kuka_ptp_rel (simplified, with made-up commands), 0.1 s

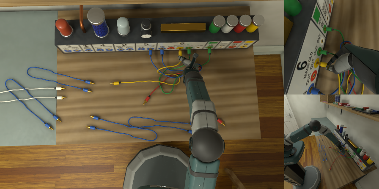R joints -7 55 88 6 114, 736 105 49, 55 62 -56, 11 -72 -68, 0, tips 16 38 124, 16 55 126, 6 45 64. Torso joints 710. Base. Camera 366 235 1276, 13 2 -99, 19 -98 1

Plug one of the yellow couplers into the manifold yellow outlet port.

PTP_REL {A1 -0.04, A2 0.25, A3 -0.48, A4 0.24, A5 0.03}
SET_thumb({thumb_x 0.0, thumb_y 1.9, thumb_z -0.4})
SET_index({index_x 0.1, index_y -1.5, index_z -0.4})
SET_base({forward -0.3, left 0.0, turn_left -0.01})
